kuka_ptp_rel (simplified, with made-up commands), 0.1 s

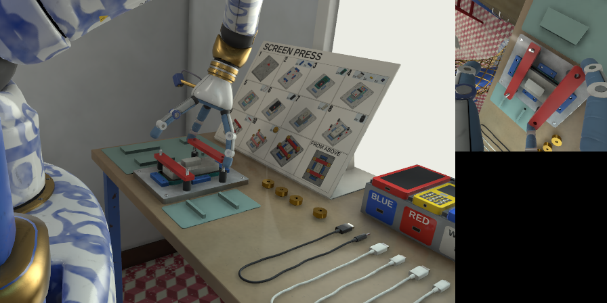R joints -88 -60 -123 92 -37 75 49, 320 -331 74, -10 38 -92, 23 -89 -39, 142, tips 0 -92 141, 82 42 141, -71 41 145. Torso joints 527. Base. Camera -441 -117 359, 88 -33 -35, -33 -94 6

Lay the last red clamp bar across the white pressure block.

PTP_REL {A1 -0.12, A2 -0.28, A3 -0.18, A4 -0.05, A5 -0.19, A6 -0.23, A7 0.02}
GRIP(141.9)
